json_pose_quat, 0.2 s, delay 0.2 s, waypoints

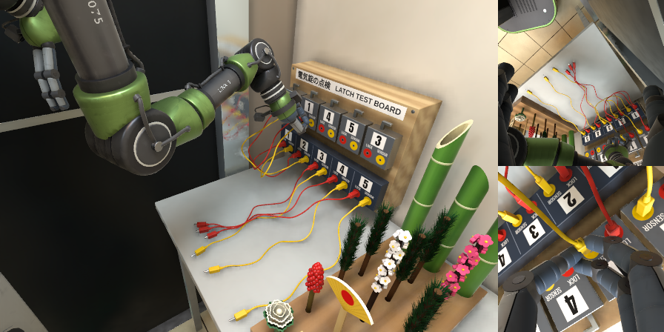R 428 -592 1027, 46 -59 -66, 87 15 47, 0, tips 0 -8 145, 12 12 147, -12 -2 142. L 310 -92 1183, 8 -21 -97, 96 -26 14, 126, tips 0 75 145, 12 -74 147, -12 -74 147. Base. Camera -282 -404 1370, 83 -4 -56, -5 -100 0
{"right": {"position": [0.428, -0.592, 1.027], "rotation": [0.408, 0.650, 0.640, -0.046], "gripper": 0.000, "thumb": [0.000, -0.008, 0.145], "index": [0.012, 0.012, 0.147], "middle": [-0.012, -0.002, 0.142]}, "left": {"position": [0.310, -0.092, 1.183], "rotation": [0.110, 0.794, 0.597, -0.033], "gripper": 0.126, "thumb": [0.000, 0.075, 0.145], "index": [0.012, -0.074, 0.147], "middle": [-0.012, -0.074, 0.147]}, "base": [0.000, 0.000, 0.000]}

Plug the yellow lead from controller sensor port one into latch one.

{"right": {"position": [0.433, -0.601, 1.027], "rotation": [0.412, 0.645, 0.642, -0.046], "thumb": [0.000, 0.002, 0.141], "index": [0.012, -0.009, 0.136], "middle": [-0.012, -0.005, 0.141]}}
